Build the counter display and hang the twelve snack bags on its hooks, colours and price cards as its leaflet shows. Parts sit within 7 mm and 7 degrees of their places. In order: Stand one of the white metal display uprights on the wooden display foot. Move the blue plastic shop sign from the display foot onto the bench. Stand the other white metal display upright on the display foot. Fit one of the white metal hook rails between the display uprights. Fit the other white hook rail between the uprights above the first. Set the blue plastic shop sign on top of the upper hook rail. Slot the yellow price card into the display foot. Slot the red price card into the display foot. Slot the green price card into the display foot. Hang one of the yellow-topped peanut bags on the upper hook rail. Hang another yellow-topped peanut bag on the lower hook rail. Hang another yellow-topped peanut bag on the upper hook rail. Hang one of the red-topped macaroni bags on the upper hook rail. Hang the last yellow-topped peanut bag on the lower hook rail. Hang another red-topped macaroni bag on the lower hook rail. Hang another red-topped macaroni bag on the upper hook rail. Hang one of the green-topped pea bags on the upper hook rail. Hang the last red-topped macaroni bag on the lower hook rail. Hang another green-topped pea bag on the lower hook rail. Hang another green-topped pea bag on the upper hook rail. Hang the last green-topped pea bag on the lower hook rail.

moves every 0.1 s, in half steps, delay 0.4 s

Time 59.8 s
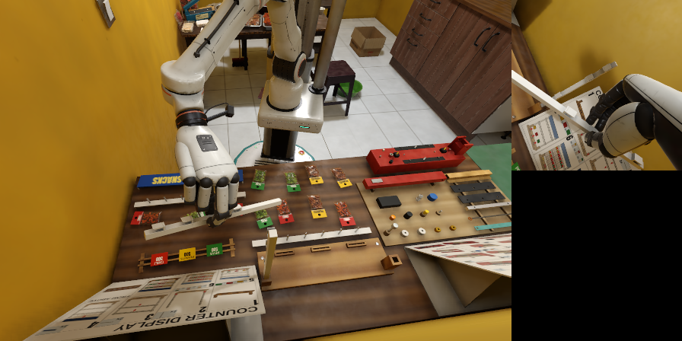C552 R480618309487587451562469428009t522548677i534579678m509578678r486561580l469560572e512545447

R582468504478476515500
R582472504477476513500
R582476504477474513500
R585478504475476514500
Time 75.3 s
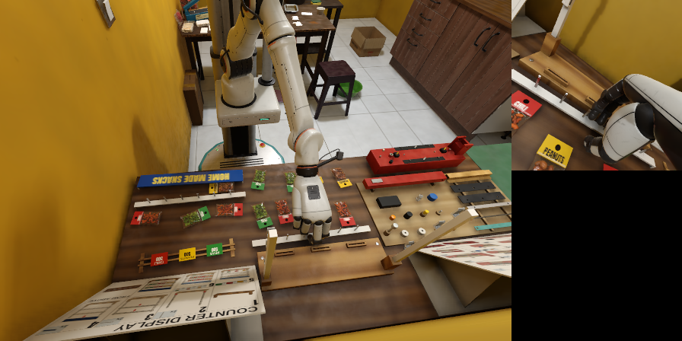C552 R548681328502599483514483402031t521540676i533592678m509594678r486557594l469556585e502554439

R496504517
Rm499498500
hold
hold
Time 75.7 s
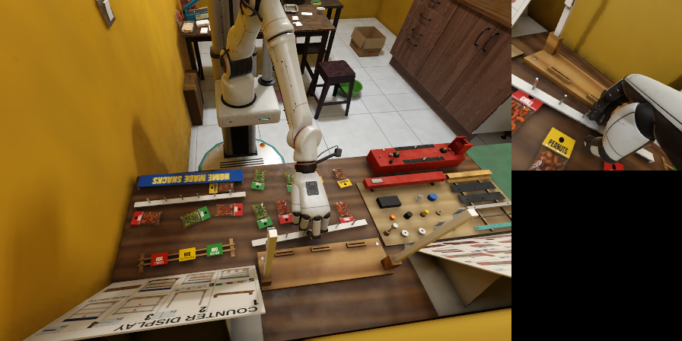C552 R548680332502599483514483402031t521541676i533592678m510593678r486557594l469556585e502552441

R497500503
R497496500m500498500
R498494489504502499500
R498494477506500500500
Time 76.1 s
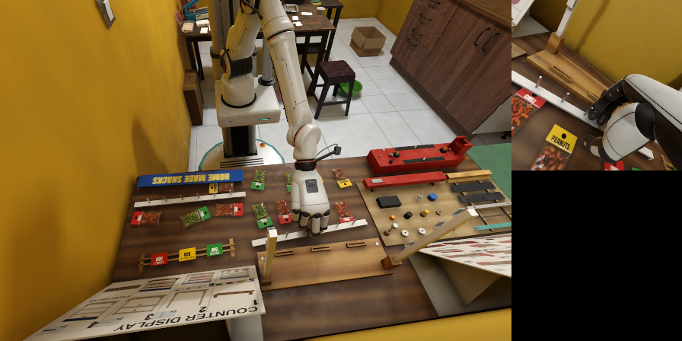C552 R548680333502599483514483402031t521541676i533592678m509593678r486557594l469556585e502552442

R500498476506500500500m500501499
R499504482
R501506489506500500500m500502500
R499508496508500500500
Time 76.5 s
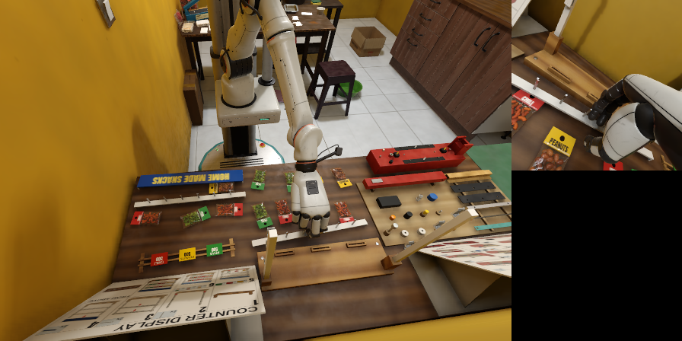C552 R548680332502599485513485402030t521541676i533592678m509591678r486557594l469556585e502552442

R497504503508500500500
R497502511510500502500
R498500515510500502500
R498500515511500501500
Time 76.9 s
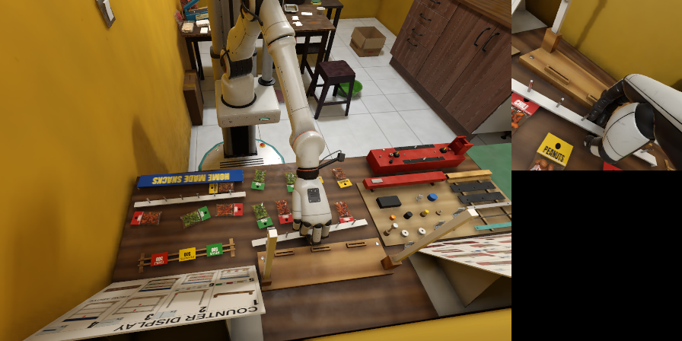C552 R548682328502600490513490401030t521541676i533592678m509592677r486557594l469556585e502555438

R498500507
R497502497
R499500496
R499498499
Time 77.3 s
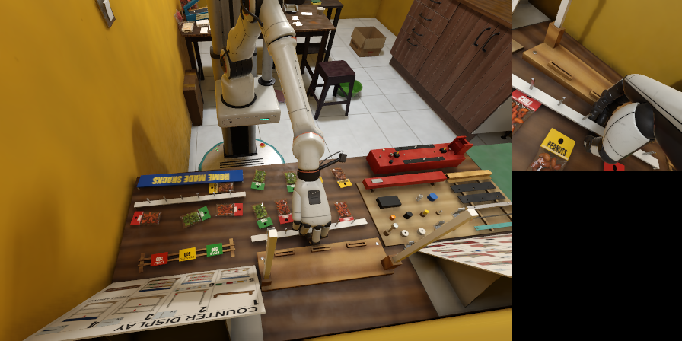C552 R548682331500600497513497401031t521540676i533592678m509592678r486557594l469556585e502555437

hold
hold
Rt500503500i500498500m500498500
Rt500505500i500496500m500496500
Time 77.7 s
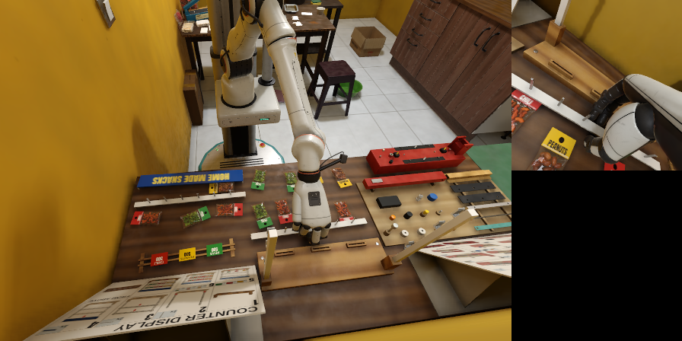C552 R548683330500600500513500401031t521540676i533592678m509592678r486557594l469556585e502556437

Ri500496500m500496500
Rt500504500i500496500m500496500
Rt500504500i500496500m500496500
Rt500504500i500496500m500495500
Rt500504500i500495500m500499500
Rt500502499i500499499m500499499
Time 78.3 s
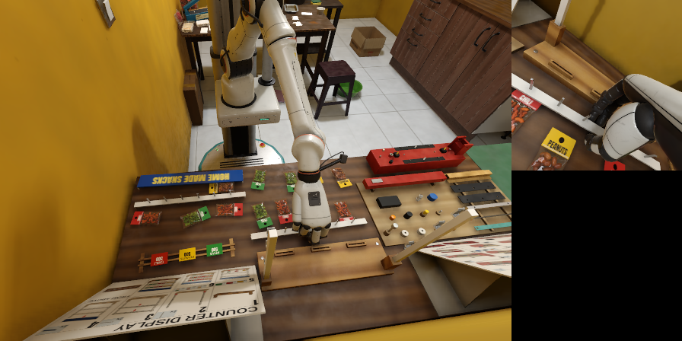C552 R548683330500600500513500401023t521544676i533588678m509589678r486557594l469556585e502556437

Rt501508498i499498499m500497499r500501497l501500498
Rt501513496i499495498m500494498r500500496l501501496
Rt501513496r500500496
R499490501t501513496i499493498m499493497r500500496l501501496
